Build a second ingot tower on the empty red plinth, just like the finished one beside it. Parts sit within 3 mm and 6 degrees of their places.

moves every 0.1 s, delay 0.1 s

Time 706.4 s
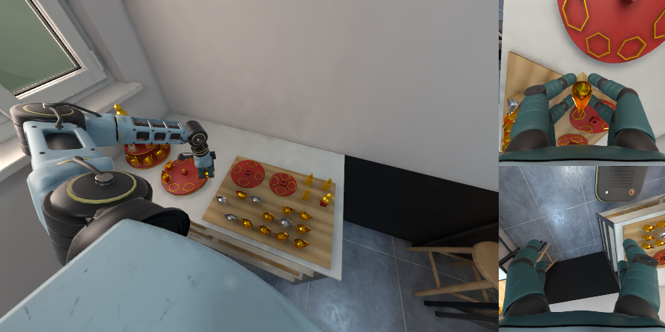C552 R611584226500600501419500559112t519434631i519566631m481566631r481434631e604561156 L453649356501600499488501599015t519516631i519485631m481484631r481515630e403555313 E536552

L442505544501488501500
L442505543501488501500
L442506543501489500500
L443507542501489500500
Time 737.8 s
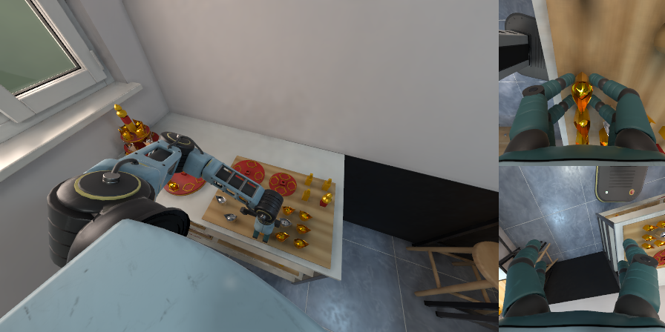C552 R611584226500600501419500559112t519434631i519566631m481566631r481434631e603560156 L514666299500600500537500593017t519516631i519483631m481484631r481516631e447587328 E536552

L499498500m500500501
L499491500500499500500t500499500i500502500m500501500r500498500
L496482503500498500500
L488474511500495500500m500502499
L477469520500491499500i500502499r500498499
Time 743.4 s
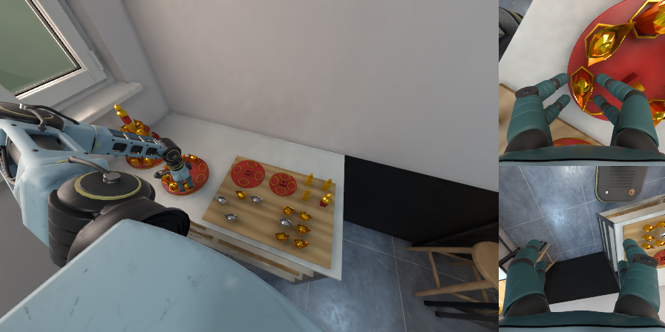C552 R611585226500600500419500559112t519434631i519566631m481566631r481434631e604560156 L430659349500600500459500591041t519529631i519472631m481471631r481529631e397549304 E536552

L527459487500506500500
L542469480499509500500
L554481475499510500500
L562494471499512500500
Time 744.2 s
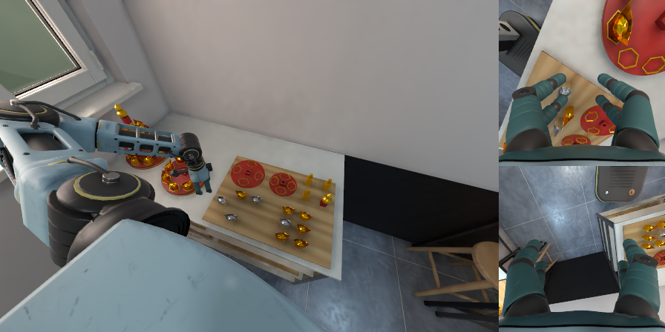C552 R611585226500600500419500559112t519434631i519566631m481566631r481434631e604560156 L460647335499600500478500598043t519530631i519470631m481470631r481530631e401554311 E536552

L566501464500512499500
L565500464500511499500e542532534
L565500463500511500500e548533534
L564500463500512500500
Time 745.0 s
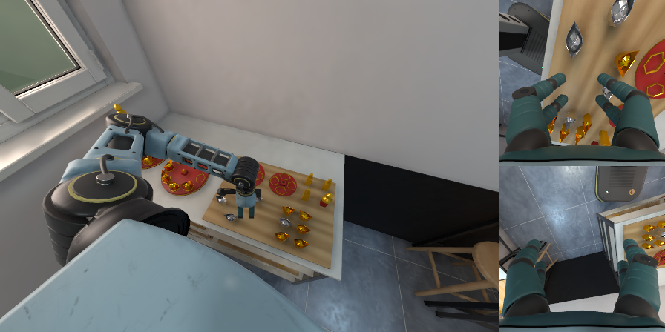C552 R611584226500600501419500559112t519434631i519566631m481566631r481434631e604560156 L500648313499600500503500600043t519530631i519470631m481470631r481530631e428573328 E536552

L562502459500512499500e573524504
L557505461500511499500e569520498
L550509465500510499500e561516494
L537513473500508499500
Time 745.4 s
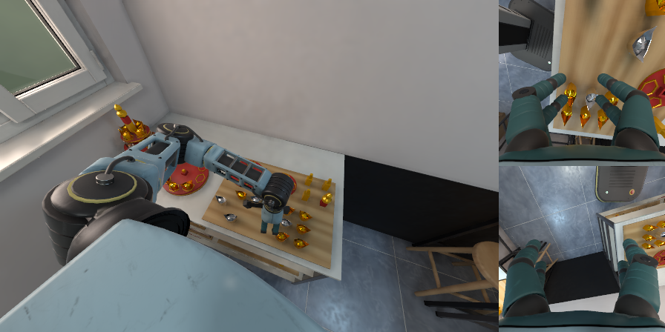C552 R611585226500600501419500559112t519434631i519566631m481566631r481434631e603560156 L520649300499600500516500599043t519530631i519470631m481470631r481530631e451582330 E536552

L524516482500506499500
L512515490
L504511496
L500506499
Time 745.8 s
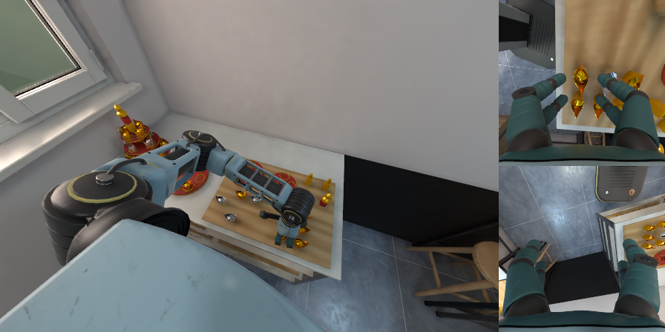C552 R611585226500600501419500559112t519434631i519566631m481566631r481434631e603560156 L530653293499600501524500597043t519530631i519470631m481470631r481530631e464586328 E536552

hold
L499501500
hold
hold
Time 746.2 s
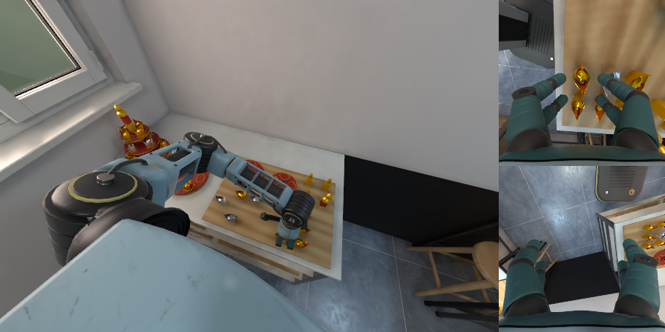C552 R611585226500600501419500559112t519434631i519566631m481566631r481434631e603560156 L531655293500600501524500597043t519530631i519470631m481470631r481530631e464586327 E536552

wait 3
L498500500
hold
hold
L498510500499496500500t500489500i500511500m500512500r500488500
L497520500499493500500
L497527500500491500500t500488500i500512500m500512500r500488500
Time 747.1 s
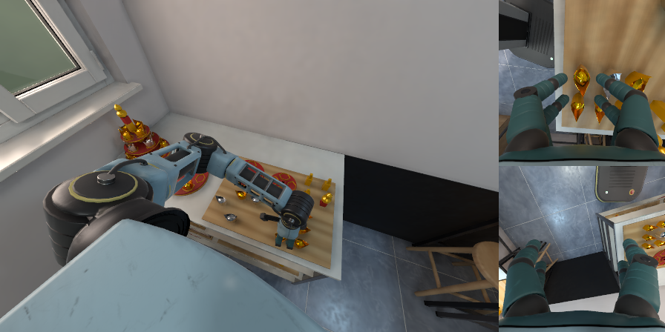C552 R611585226500600501419500559112t519434631i519566631m481566631r481434631e603560156 L531658293500600500521500598028t519522631i519477631m481478631r481522631e464588327 E536552

L498526500500492500500t500498500i500503500m500503500r500497500
L498520500500494500500t500499499i500503499m500502499r500498499
L498513500500496499500t500499500i500501500m500502500r500498500
Lt500498500i500502500
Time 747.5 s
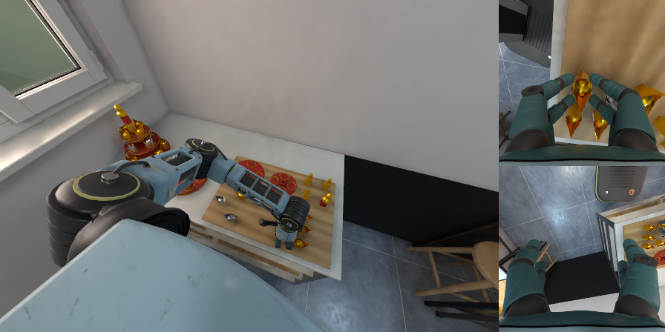C552 R611585226500600501419500559112t519434631i519566631m481566631r481434631e603560156 L530665293499600500514500599020t519518630i519482630m481482631r481518631e464590325 E536552

Lt500498500i500502500m500502500r500498500
Lt500499500i500502500m500501500r500499500
Lm500502500r500498500
hold
Lt500499500
Li500502500
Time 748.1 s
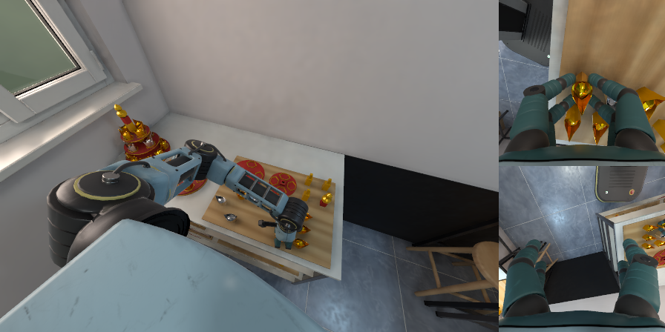C552 R611585226500600501419500559112t519434631i519566631m481566631r481434631e603560156 L530666293500600500512500599016t519516631i519484631m481485631r481516631e463591325 E536552

L499498500m500502499r500498499
L499491500
L499481500
L497471501
L494464504500502500500m500501500
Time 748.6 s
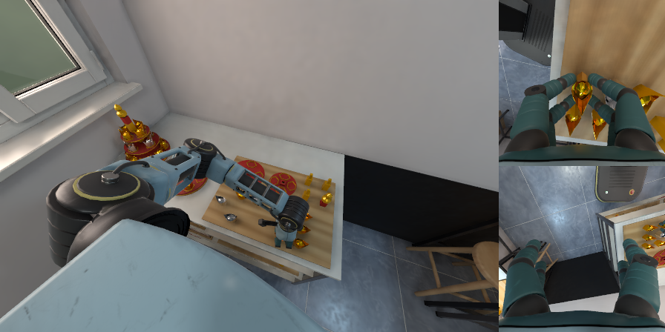C552 R611585226500600501419500559112t519434631i519566631m481566631r481434631e603560156 L530662293500600500512500599015t519516631i519484631m481485631r481515631e463590325 E536552

L483465514500506500500
L472469526500510501500
L460477537500513501500r500499500
L453484543500515501500
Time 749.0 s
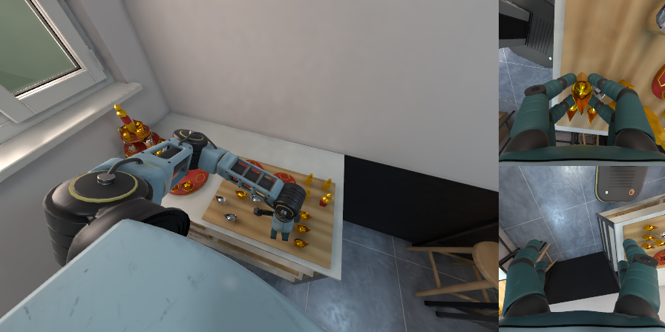C552 R611585226500600501419499559112t519434631i519566631m481566631r481434631e603560156 L525651298501600500519500598015t519516631i519484631m481485631r481515630e457585329 E536552

L448490547500516500500
L447493548500517500500i500501499e441469499
L447494549500517501500e443470494
L447495548500516501500e447470490
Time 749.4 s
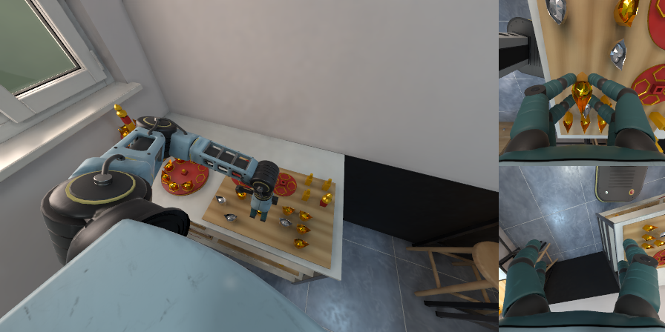C552 R611584226500600501419499559112t519434631i519566631m481566631r481434631e603560156 L509648313501600500537500593015t519516631i519485631m481485631r481515631e439576331 E536552

L447495548500516501500
L447495548501516500500
L447496549501517500500
L446498549501517500500
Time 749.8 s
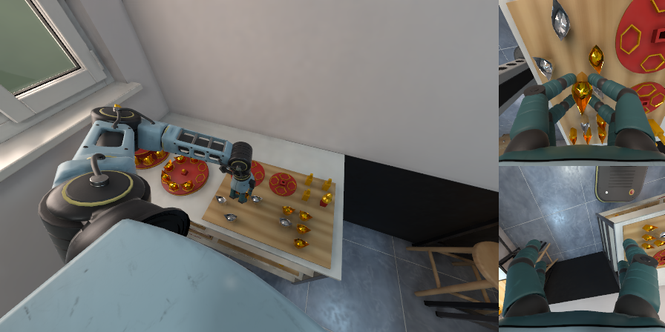C552 R611584226500600501419500559112t519434631i519566631m481566631r481434631e604560156 L492646329501600500553500585015t519516631i519484630m481485631r481515631e422566327 E536552

L446500549501516501500
L447503548500516501500
L447506548500516501500
L447508548501517500500
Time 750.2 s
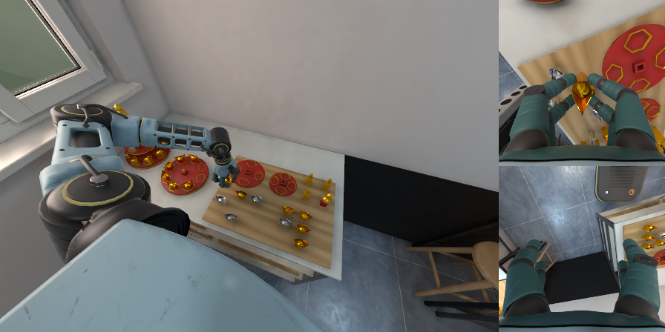C552 R611584226500600501419500559112t519434631i519566631m481566631r481434631e604560156 L475647345500600499568500574015t519516631i519484630m481485631r481515631e411561321 E536552

L447508548501517500500
L448508548501517500500
L448509547501517500500
L448511546501516501500
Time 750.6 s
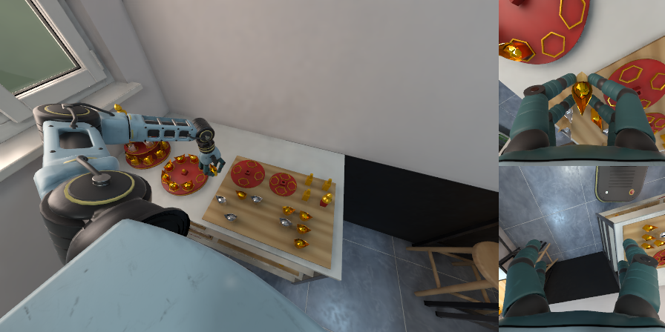C552 R611584226500600501419500559112t519434631i519566631m481566631r481434631e604560156 L457650363501600499582500558015t519516631i519484630m481485631r481515631e407558317 E536552

L453514543501515501500
L459516537501513501500
L471518526501511500500
L481519516
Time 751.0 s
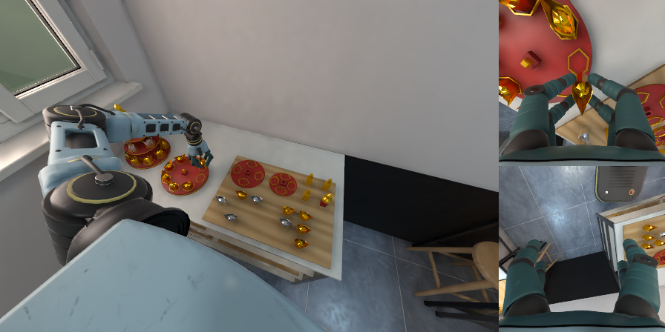C552 R611584226500600501419500559112t519434631i519566631m481566631r481434631e604560156 L444654375500600499589500546015t519516631i519484630m481485631r481515631e409560318 E536552

L491515508501504500500
L496511503
hold
L500502499t500499500
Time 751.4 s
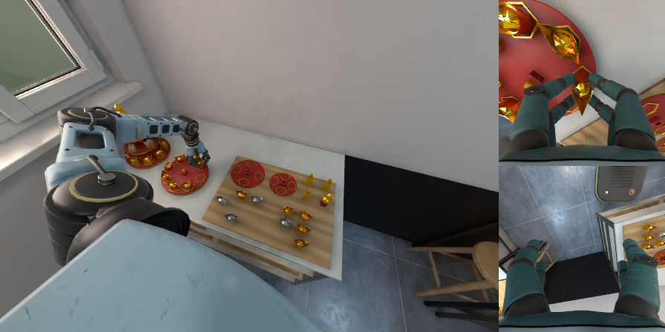C552 R611584226500600501419500559112t519434631i519566631m481566631r481434631e604560156 L440659378500600499591500542015t519516631i519484630m481485631r481515631e412563320 E536552

hold
hold
L500500499
hold
L500502499
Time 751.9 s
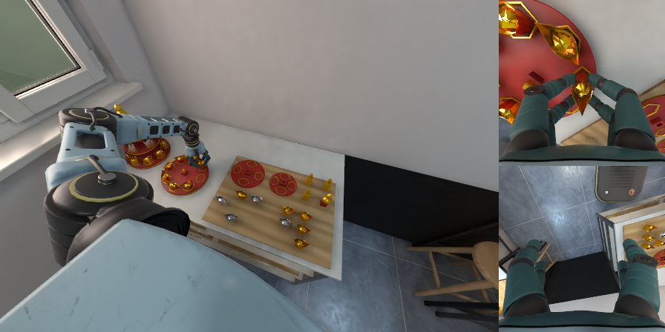C552 R611584226500600501419500559112t519434631i519566631m481566631r481434631e604560156 L440660378500600500591500541015t519516631i519484630m481485631r481515631e412563320 E536552

L500505499
L500508499
L500508499e505501504
L500507499
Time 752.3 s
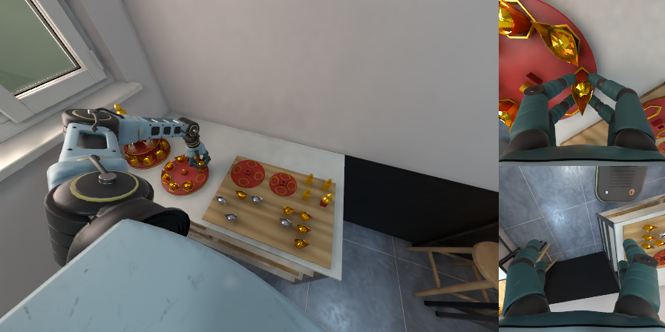C552 R611584226500600501419500559112t519434631i519566631m481566631r481434631e604560156 L441662378500600499591500541015t519516631i519484630m481485631r481515631e412564321 E536552

L500504499
hold
hold
hold
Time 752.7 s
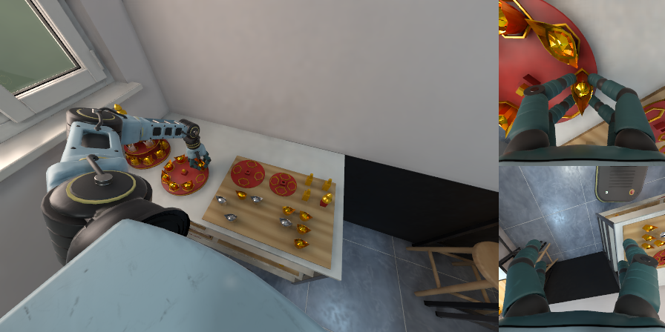C552 R611584226500600501419500559112t519434631i519566631m481566631r481434631e604560156 L441663378500600500591500542015t519516631i519484630m481485631r481515631e413564322 E536552

hold
hold
L500500499
L501500498
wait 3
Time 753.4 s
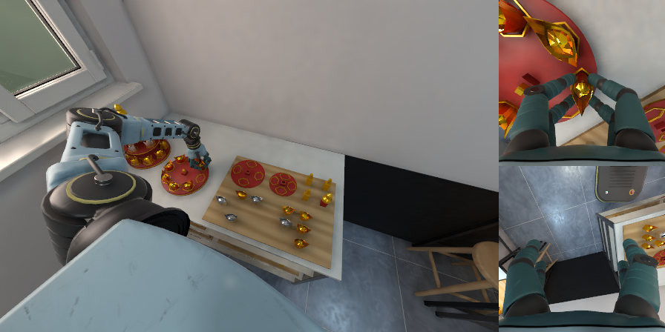C552 R611584226500600501419500559112t519434631i519566631m481566631r481434631e604560156 L441663378500600500591500541015t519516631i519484630m481485631r481515631e413564322 E536552

hold
Li500501500
Li500499500m500499500r500501500
Lt500502500i500498500m500498500r500502500
Lt500505500i500495500m500495500r500505500
L499495499t500511500i500489500m500489500r500511500
L500489499501500500500t500512500i500488500m500487500r500513500
L501477499t500509500
L504467496501499500500i500495500
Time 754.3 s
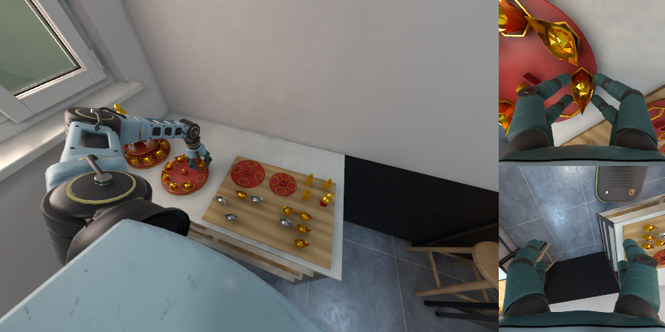C552 R611584226500600501419500559112t519434631i519566631m481566631r481434631e604560156 L441662377500600500591500541034t519526631i519475631m481475631r481525631e413563321 E536552

L514460487500496500500
L526460477500493500500
L539470466499490500500
L547481459499489500500
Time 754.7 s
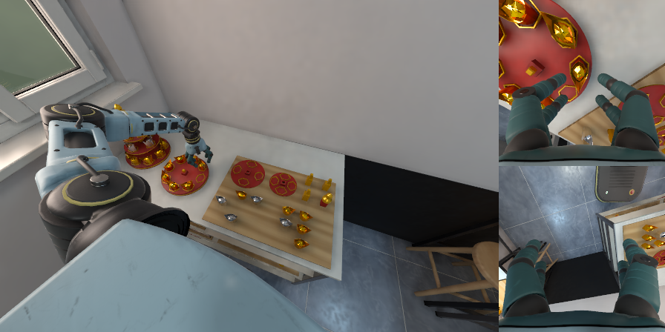C552 R611584226500600500419500559112t519434631i519566631m481566631r481434631e604560156 L445651374500600501590500545043t519530631i519471631m481470631r481530631e408559318 E536552

L553492454499489500500
L555499452499489500500
L556502451499489499500
L556502450499488499500
